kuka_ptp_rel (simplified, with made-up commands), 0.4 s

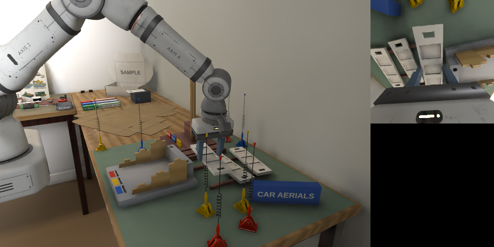R joints 34 46 84 13 54 -119, 588 -305 88, 5 19 -98, -97 24 -1, 51. Torso joints 479. Base. Camera 159 -866 431, 50 80 -33, 85 -53 -1

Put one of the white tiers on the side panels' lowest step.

PTP_REL {A1 0.24, A2 -7.11, A3 8.13, A4 -0.05, A5 -0.93, A6 -1.78}
GRIP(42.8)
